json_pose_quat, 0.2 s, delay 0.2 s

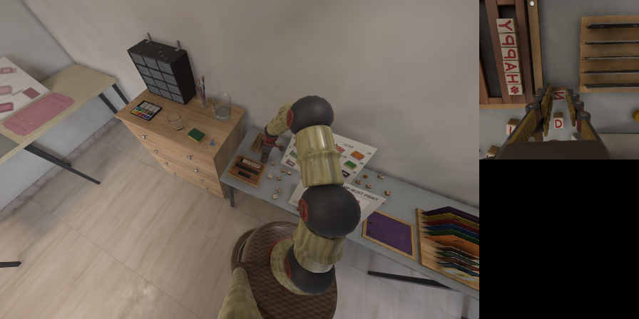R 611 95 38, 0 0 -100, 95 -31 0, 25. Base. Camera 47 201 957, 50 6 -86, 12 -99 0
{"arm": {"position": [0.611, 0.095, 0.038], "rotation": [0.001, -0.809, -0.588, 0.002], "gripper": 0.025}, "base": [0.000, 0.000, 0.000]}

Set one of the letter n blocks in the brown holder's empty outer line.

{"arm": {"position": [0.573, 0.121, 0.076], "rotation": [0.001, -0.812, -0.584, 0.002], "gripper": 0.020}}
